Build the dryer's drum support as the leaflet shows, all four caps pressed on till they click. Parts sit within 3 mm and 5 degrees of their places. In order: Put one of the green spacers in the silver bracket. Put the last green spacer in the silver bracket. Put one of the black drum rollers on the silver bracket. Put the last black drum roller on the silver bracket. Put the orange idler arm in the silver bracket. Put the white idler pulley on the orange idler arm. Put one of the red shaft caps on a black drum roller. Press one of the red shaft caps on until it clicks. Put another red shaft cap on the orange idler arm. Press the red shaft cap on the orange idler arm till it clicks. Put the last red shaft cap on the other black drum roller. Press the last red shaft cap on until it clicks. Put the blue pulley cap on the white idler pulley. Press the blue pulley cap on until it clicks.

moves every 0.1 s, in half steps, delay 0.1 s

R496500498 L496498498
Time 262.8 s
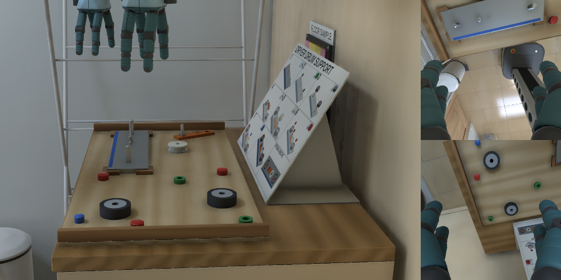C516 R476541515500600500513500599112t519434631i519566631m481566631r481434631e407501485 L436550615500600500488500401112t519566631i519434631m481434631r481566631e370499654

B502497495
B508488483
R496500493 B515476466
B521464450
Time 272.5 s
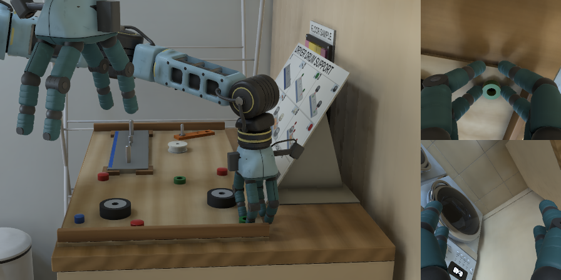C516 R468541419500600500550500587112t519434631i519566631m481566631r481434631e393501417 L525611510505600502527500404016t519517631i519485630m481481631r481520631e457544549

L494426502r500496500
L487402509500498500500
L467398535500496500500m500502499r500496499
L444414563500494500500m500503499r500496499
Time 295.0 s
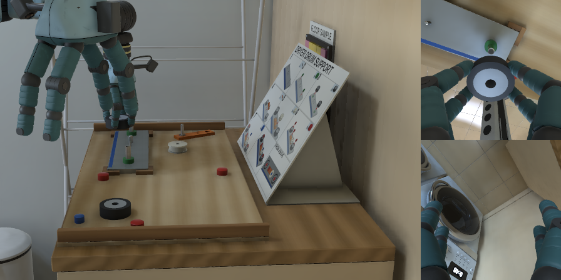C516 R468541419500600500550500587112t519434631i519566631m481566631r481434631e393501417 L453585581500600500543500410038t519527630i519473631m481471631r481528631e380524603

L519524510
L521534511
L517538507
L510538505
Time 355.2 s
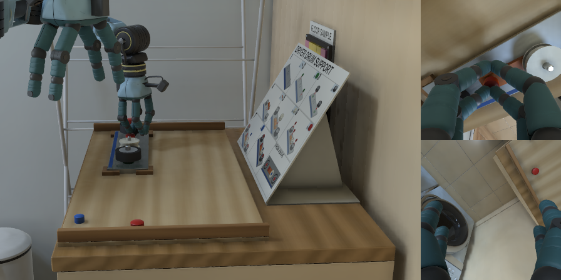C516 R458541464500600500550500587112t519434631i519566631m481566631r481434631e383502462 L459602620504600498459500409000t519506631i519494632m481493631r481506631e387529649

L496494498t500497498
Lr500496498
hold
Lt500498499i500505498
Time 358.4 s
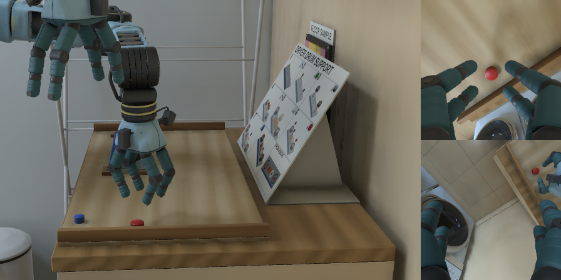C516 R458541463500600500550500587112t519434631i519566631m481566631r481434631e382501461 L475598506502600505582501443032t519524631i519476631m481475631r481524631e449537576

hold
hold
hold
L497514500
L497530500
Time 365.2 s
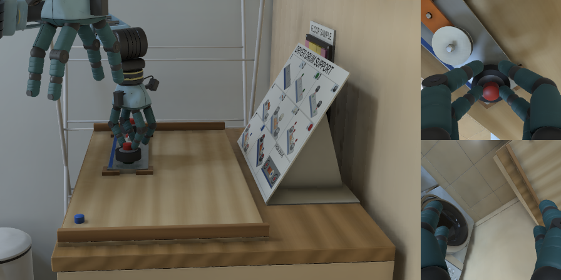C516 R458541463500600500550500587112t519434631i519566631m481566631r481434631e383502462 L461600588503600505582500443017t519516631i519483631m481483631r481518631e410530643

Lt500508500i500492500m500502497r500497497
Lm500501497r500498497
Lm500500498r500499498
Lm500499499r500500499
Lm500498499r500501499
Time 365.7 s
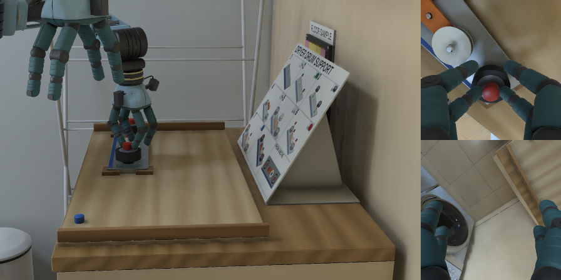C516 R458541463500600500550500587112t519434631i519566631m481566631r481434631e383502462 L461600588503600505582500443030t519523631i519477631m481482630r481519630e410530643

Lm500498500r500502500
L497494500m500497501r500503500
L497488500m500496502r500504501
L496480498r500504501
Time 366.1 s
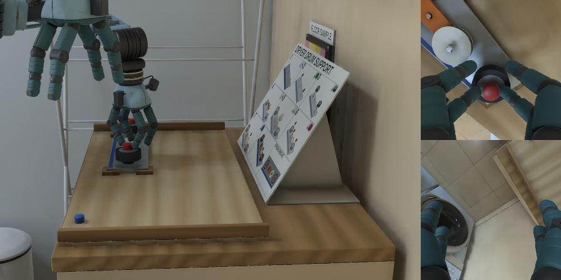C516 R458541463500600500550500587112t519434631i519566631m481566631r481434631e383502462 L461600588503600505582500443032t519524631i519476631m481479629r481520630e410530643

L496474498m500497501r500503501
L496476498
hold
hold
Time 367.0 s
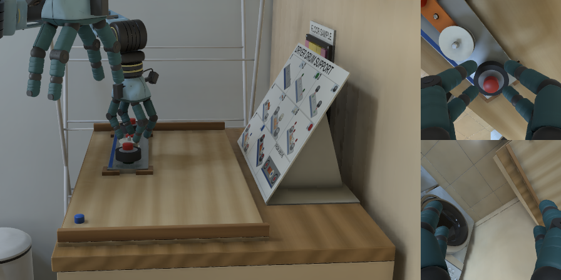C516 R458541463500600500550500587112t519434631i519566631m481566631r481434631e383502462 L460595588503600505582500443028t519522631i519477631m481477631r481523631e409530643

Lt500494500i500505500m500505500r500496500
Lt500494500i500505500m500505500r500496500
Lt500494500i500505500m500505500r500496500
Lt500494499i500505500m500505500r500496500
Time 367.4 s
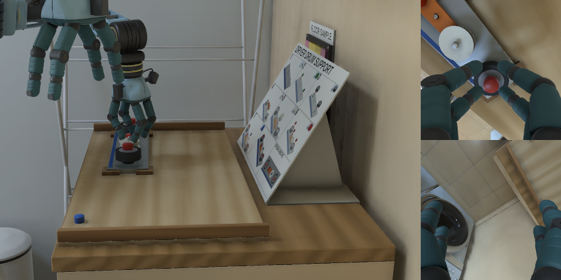C516 R458541463500600500550500587112t519434631i519566631m481566631r481434631e383502462 L460596588503600505582500443015t519514631i519483631m481483631r481518631e409530643

Lt500494499i500505500m500505500r500496500
Lt500494500i500505500m500505500r500496500
Li500505500m500505500r500496500
Lt500496500i500505500m500505500r500496500
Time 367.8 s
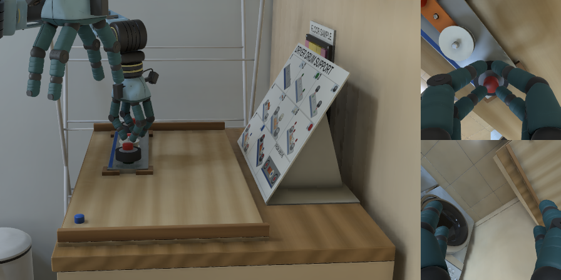C516 R458541463500600500550500587112t519434631i519566631m481566631r481434631e383502462 L460596588503600505582500443003t519507631i519488631m481489631r481514631e409530643

Li500505500m500505500r500496500
Li500505500m500505500r500499500
L499500498t500496499i500505498m500504499r500496499
L497504497t500493497i500510495m500508496r500492497
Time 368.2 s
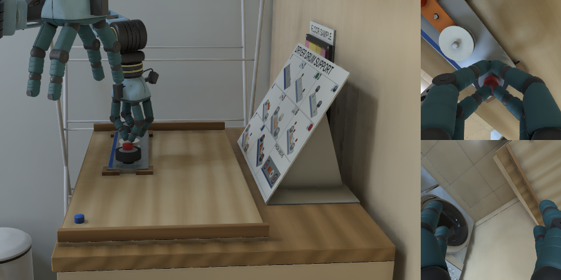C516 R458541463500600500550500587112t519434631i519566631m481566631r481434631e383502462 L460596588503600505582500443000t519505631i519492632m481494631r481510631e409530643

L497508497t500495498i500506497m500503498r500496498
L496512498r500497499
L497516500
L497520500
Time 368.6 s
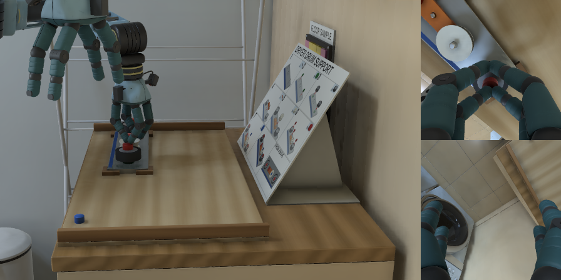C516 R458541463500600500550500587112t519434631i519566631m481566631r481434631e383502462 L460597587503600505582500443000t519504631i519492631m481495630r481508630e410530643

L497524500
L498524501t500497499i500505498
L498524501
L498518501501500502500
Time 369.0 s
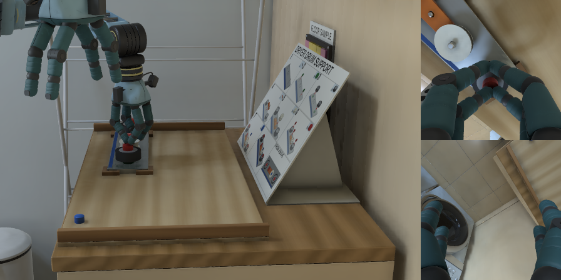C516 R457541463500600500550500587112t519434631i519566631m481566631r481434631e383502462 L460597587504600503582499443000t519505631i519492631m481496629r481509629e410530643

L498506501
L497496503e501506502
L497484503i500504498e500506503
L496478501t500497498e498506501
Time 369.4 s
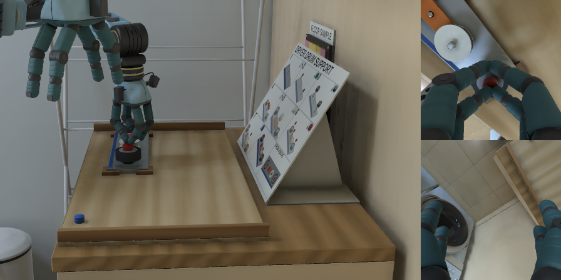C516 R458541463500600500550500587112t519434631i519566631m481566631r481434631e383502462 L461597587502600503582500443000t519505631i519492631m481495629r481509630e410530643

Lt500498498
hold
hold
Li500504498
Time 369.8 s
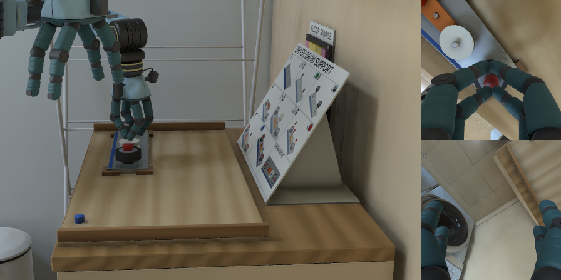C516 R458541463500600500550500587112t519434631i519566631m481566631r481434631e383502462 L460595587503600504582500443000t519505630i519492631m481495630r481508630e409531643

hold
L497496497t500498499
L494486481t500503500i500499499m500498500r500501500
L491478457t500512501i500490500m500490501r500508501
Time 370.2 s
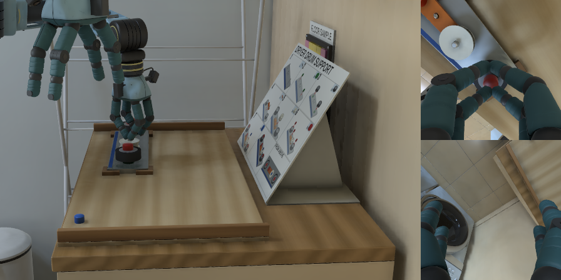C516 R458541463500600500550500587112t519434631i519566631m481566631r481434631e383502462 L460595587503600504582500443000t519505630i519492631m481495630r481508630e409531643

L485478423t500517501i500485501m500485501r500512501
L480482392i500486501m500486501r500512501
L477490374i500492500
L475494365r500504500
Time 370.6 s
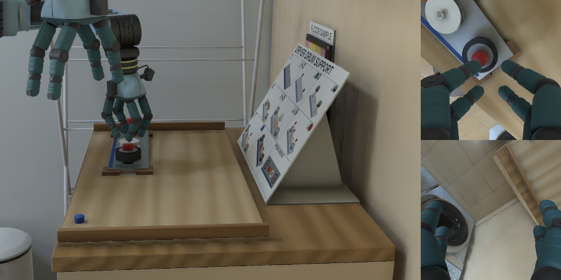C516 R458541463500600500550500587112t519434631i519566631m481566631r481434631e383502462 L458591575503600504582500443026t519521631i519479631m481482631r481519631e416531639

L475498365e598506414
L473498364
L473498364
L473498364t500499500i500501500
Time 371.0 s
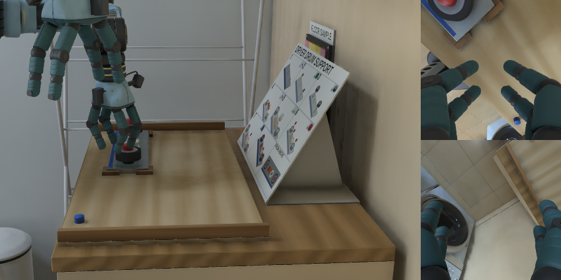C516 R458541463500600500550500587112t519434631i519566631m481566631r481434631e383501462 L455591553503600505582500443029t519523631i519478631m481479631r481522631e432532626

L475500362
L475502362
L475508365e546504371
L475518372
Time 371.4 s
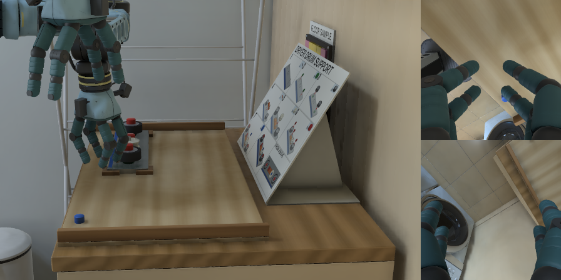C516 R458541463500600500550500587112t519434631i519566631m481566631r481434631e382501462 L451591530503600505582501443027t519522631i519478631m481479631r481522631e445534606

L480532398
L485540425
L491534460
L495518483
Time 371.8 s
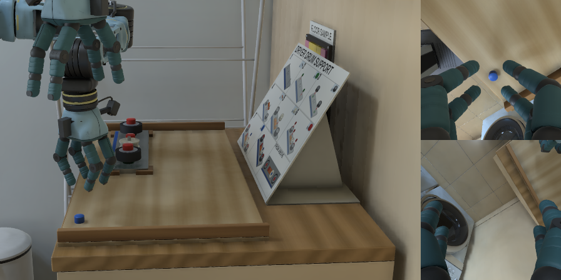C516 R458541463500600500550500587112t519434631i519566631m481566631r481434631e383502462 L448596513503600505582501443027t519522631i519479631m481479631r481522631e449536588

hold
hold
hold
hold
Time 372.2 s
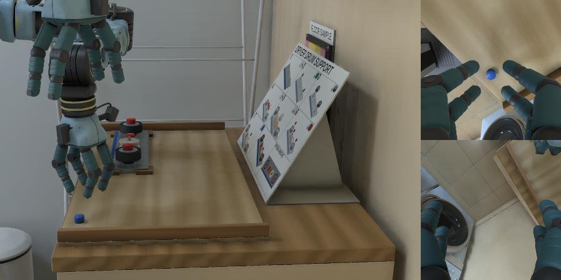C516 R458541463500600500550500587112t519434631i519566631m481566631r481434631e383502462 L448598512503600504582500443027t519522631i519479631m481479631r481522631e449537586

L497516500
L497532500
L497550500
L500558500
L498556501
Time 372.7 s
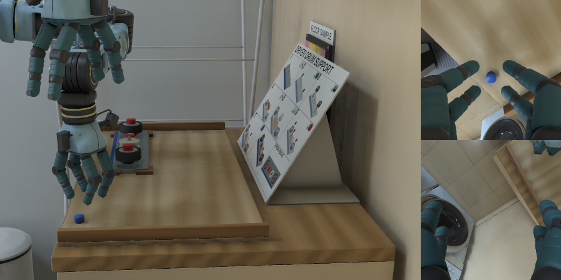C516 R458541463500600500550500587112t519434631i519566631m481566631r481434631e383502462 L448602512503600504582500443027t519522631i519479631m481479631r481522631e449538586

L498544501
L497526500
L497512500
hold
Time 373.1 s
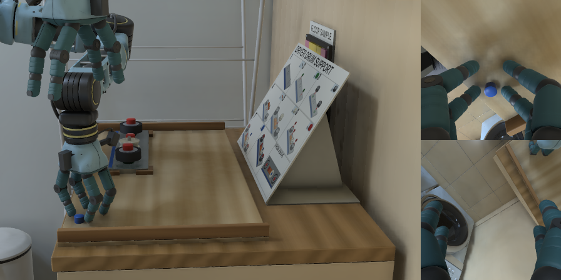C516 R458541463500600500550500587112t519434631i519566631m481566631r481434631e383502462 L448610512503600504582500443027t519522631i519479631m481479631r481522631e449542585

hold
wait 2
Lt500494500i500504500m500505500r500495500
hold
Lt500494500i500504500m500505500
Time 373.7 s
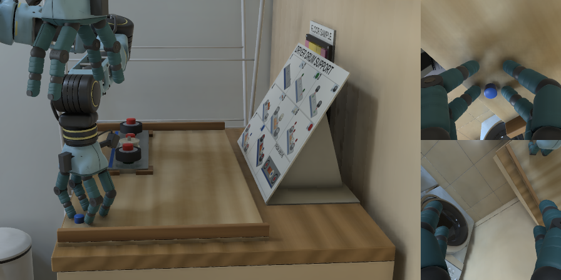C516 R458541463500600500550500587112t519434631i519566631m481566631r481434631e383502462 L448611512503600504582500443025t519521631i519479631m481479631r481522631e449542585

Li500504500m500504500r500494499
Lt500498499i500502500m500502499r500496499
Lt500493497i500510497m500510496r500488496
Lt500488495i500516494m500517493r500482493
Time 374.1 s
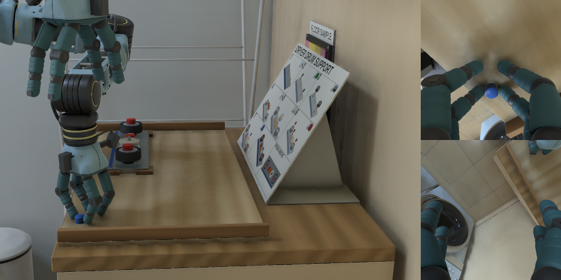C516 R458541463500600500550500587112t519434631i519566631m481566631r481434631e383502462 L448611512503600504582500443015t519515631i519484631m481485631r481518631e449542585

Lt500488495i500517492m500518492r500481492
Lt500493497i500510495m500516493r500484493
L497496500t500508503i500492504m500499501r500498501
L499490498m500498501
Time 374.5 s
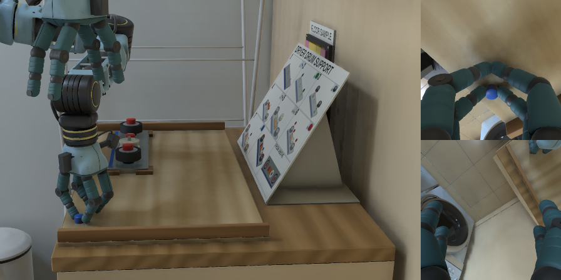C516 R458541463500600500550500587112t519434631i519566631m481566631r481434631e383502462 L448611512503600504582500443000t519506628i519494627m481487630r481515630e449542585

L499476498m500498502
L497460500m500500501r500497500
L497432505r500497500
L499410517
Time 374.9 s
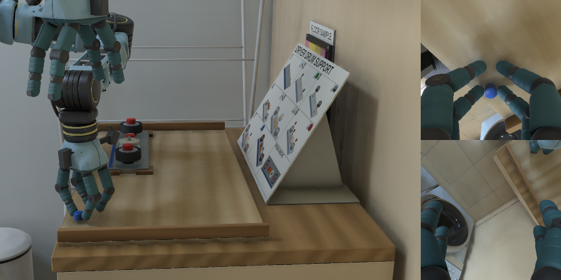C516 R458541463500600500550500587112t519434631i519566631m481566631r481434631e383502462 L448608512503600504582500443011t519514631i519487631m481484632r481515632e449541586

L504408547m500503499r500497499
L508422581
L510448611m500504499
L512472628
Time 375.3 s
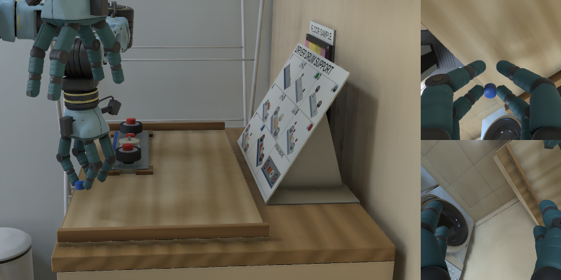C516 R458541463500600500550500587112t519434631i519566631m481566631r481434631e383502462 L449594518503600504582499443012t519514631i519486631m481484632r481515632e448535593

L513488635m500504499
L514496637m500504498r500497498
L513498638m500505498
L513500638r500496498
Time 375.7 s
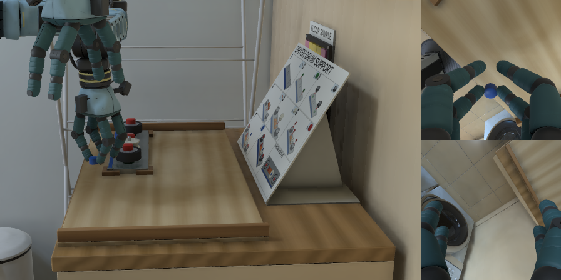C516 R458541463500600500550500587112t519434631i519566631m481566631r481434631e383502462 L451591539503600503582499443012t519514631i519486631m481484632r481515632e441534614

L513500638
L513500638m500505498
L513498638
L511498637
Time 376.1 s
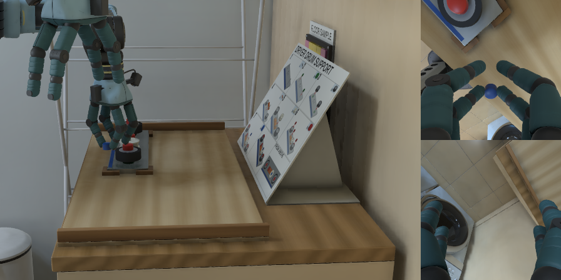C516 R458541463500600500550500587112t519434631i519566631m481566631r481434631e383502462 L454591562503600503582499443012t519514631i519486631m481485631r481515631e426532632

L511498637
L511500637m500505498r500495498e400492550
L511500634e407496539
L513498627r500494498e414496530
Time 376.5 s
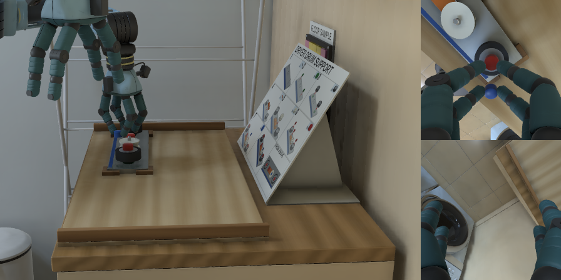C516 R458541463500600500550500587112t519434631i519566631m481566631r481434631e383502462 L456591585503600503582500443012t519514631i519486631m481485631r481515631e408530643

L509498607e435498520
L506498583
L503498548
hold
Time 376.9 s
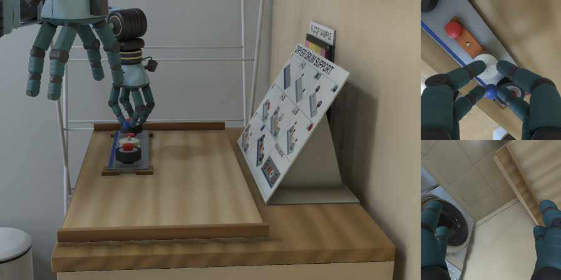C516 R458541463500600500550500587112t519434631i519566631m481566631r481434631e383501462 L458591603503600503582500443012t519514631i519486631m481485631r481515631e396530648

Lm500506499r500494499
L498498501r500493499
hold
Lm500506498r500493498
hold
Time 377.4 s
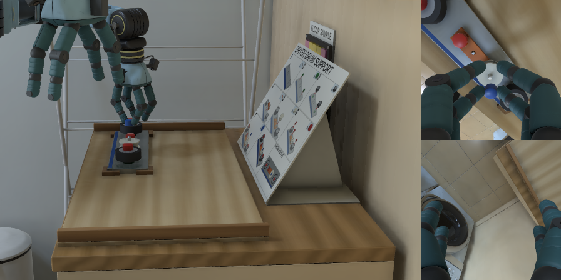C516 R458541463500600500550500587112t519434631i519566631m481566631r481434631e383501462 L459591606503600504582500443012t519514631i519486631m481485632r481515632e394529648

Lm500507497
L497504500
L497516500r500493497
L496526501
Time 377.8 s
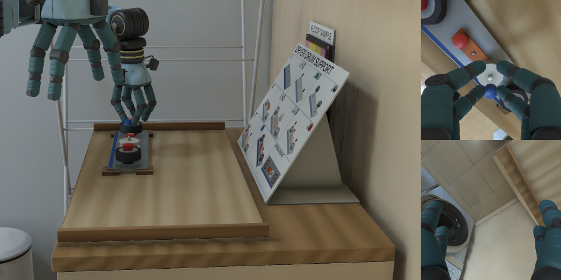C516 R458541463500600500550500587112t519434631i519566631m481566631r481434631e383501462 L459591606503600504582500443012t519514631i519486631m481485631r481515632e394529648

L497534500
L496534498
L496530498m500507497r500493497
L497522500m500508497
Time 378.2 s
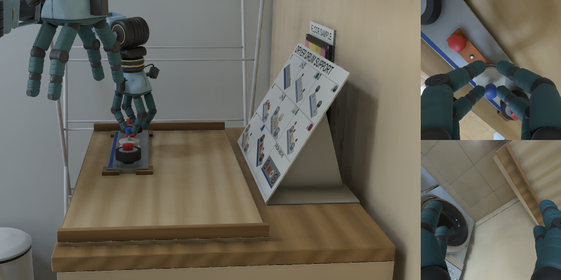C516 R458541463500600500550500587112t519434631i519566631m481566631r481434631e383501462 L459597607503600504582500443012t519514631i519486631m481485631r481514631e395529648

L497516500
L497510500
hold
hold
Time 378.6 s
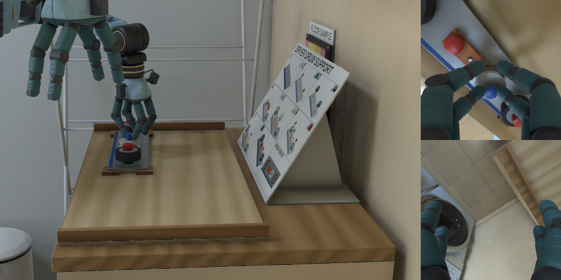C516 R458541463500600500550500587112t519434631i519566631m481566631r481434631e383501462 L459600607503600504582500443012t519514631i519486631m481485631r481515631e396529648

Lr500492497
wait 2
Lt500508500i500492500m500500498r500501498
Lm500499498r500502498
Lm500498498r500503498
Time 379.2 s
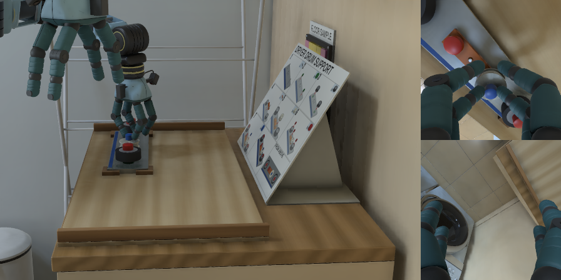C516 R458541463500600500550500587112t519434631i519566631m481566631r481434631e383501462 L459600607503600504582500443018t519518631i519483631m481485631r481516630e396529648

Lm500497499r500503499
Lm500496501r500504501
Lm500496502
L496496498m500496502r500503502
L496490498
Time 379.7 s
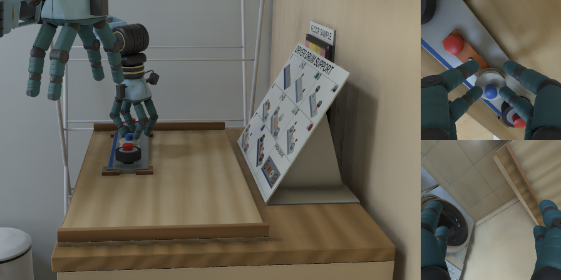C516 R458541463500600500550500587112t519434631i519566631m481566631r481434631e383501462 L459600607503600504582500443027t519522631i519478631m481481630r481520630e396529648

L496482498
L496474498
L497476497
L497482497
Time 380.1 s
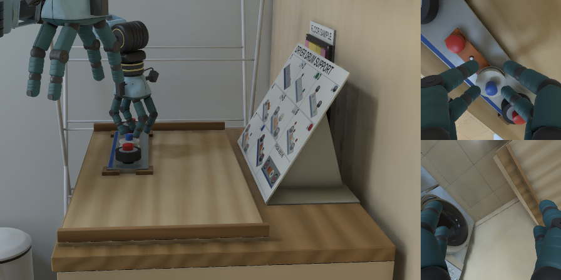C516 R458541463500600500550500587112t519434631i519566631m481566631r481434631e383501462 L459598607503600504582500443027t519522631i519478631m481479631r481521631e395529648

hold
L497496500
hold
hold
Lt500496500i500505500m500505500r500495500
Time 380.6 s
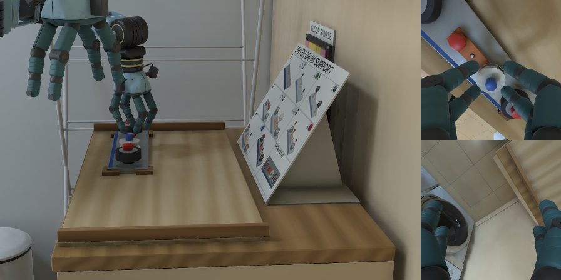C516 R458541463500600500550500587112t519434631i519566631m481566631r481434631e383501462 L458596606503600504582500443027t519522631i519478631m481479631r481522631e395529648

hold
Lt500496500i500505500m500505500r500495500
Lt500496500i500505500m500505500r500495500
Lt500496500i500505500m500505500r500495500
Lt500496500i500505500m500505500r500495500
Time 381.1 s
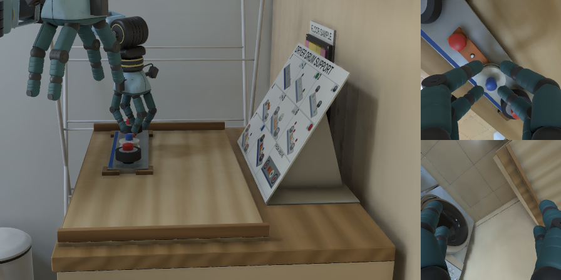C516 R458541463500600500550500587112t519434631i519566631m481566631r481434631e383501462 L458596606503600504582500443018t519517631i519483631m481484631r481516631e395529648

Lt500496500i500505500m500505500r500495500
Lt500496501i500505500m500505500r500495500
Lt500496500i500505500m500505500r500495500
Lt500495500i500505500m500505500r500495500
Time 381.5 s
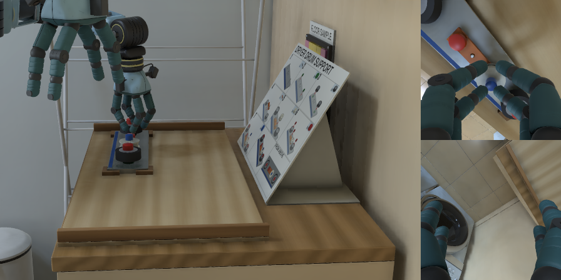C516 R458541463500600500550500587112t519434631i519566631m481566631r481434631e383501462 L458596606503600504582500443007t519512631i519489631m481489631r481511631e395529648

Lt500495500i500505500m500505500r500495500
Lt500495500i500504500
Lt500499500i500502499m500503499r500497499
L499502498t500491496i500515493m500515493r500485493
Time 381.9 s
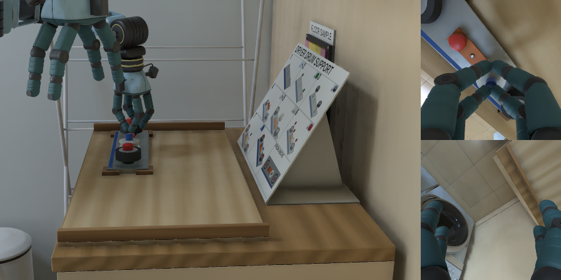C516 R458541463500600500550500587112t519434631i519566631m481566631r481434631e383501462 L458596606503600504582500443000t519507632i519493632m481493632r481507632e395529648

L499504498t500496498i500508497m500508497r500492497
L497508500
L497512500
L497516500i500506498m500506497r500494497
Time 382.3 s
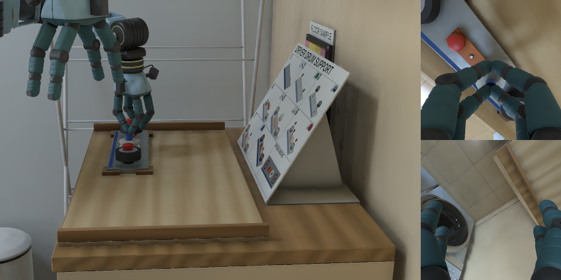C516 R458541463500600500550500587112t519434631i519566631m481566631r481434631e383501462 L459597606503600504582500443000t519507631i519495631m481494632r481506632e395529648

L497522500i500505497
L497528500t500497498
L497528500
L497528500r500494498
